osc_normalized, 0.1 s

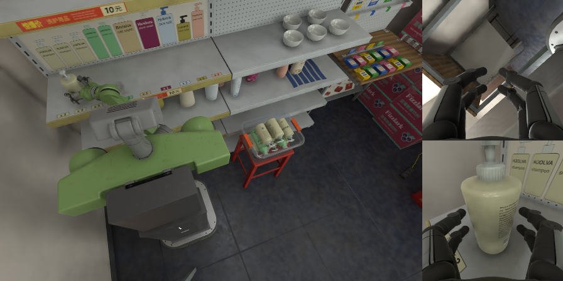R 590 286 1102, 66 70 -29, 73 -68 1, 94, tips 18 -55 146, 18 55 147, -18 55 147, -18 -55 146. L -66 235 467, -97 14 -19, 4 -71 -71, 20, tips 18 18 146, 18 -18 147, -18 -18 147, -18 18 147. Base. Camera -298 -112 1863, 44 -16 -88, -34 -94 0

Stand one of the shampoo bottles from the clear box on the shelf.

[0.000, 0.000, 0.000, 0.024, -0.025, -0.117, -0.49, 0.000, 0.000, 0.000, 0.000, 0.000, 0.000, 0.000, 0.000, 0.000, 0.000, 0.000, 0.000, 0.000, 0.000, 0.000, 0.000, 0.000, 0.000, 0.69, 0.000, 0.000, 0.000, 0.000, 0.000, 0.000, 0.000, 0.000, 0.000, 0.000, 0.000, 0.000, 0.000, 0.000, 0.000]
